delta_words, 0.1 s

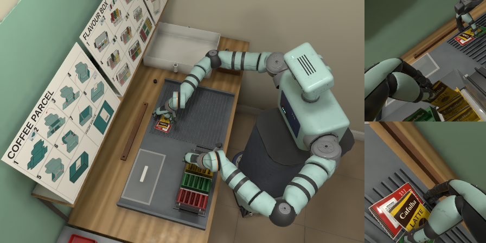R -65 1314 817, 10 99 -3, -96 11 25, 68, tips 13 -1 105, 17 79 106, 3 79 105. L 70 1217 547, 2 97 23, 97 4 -23, 0, tips 12 -35 105, 18 -46 106, 3 -47 105. Base. Camera 1343, 2 85 52, 100 -2 0

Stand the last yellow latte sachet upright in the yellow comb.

R left 3 away 1 tipright 1 close 21t500510500i500491500m500488500 L down 3 tipnear 1 open 1t501489496i500507498m500502499 B500500500
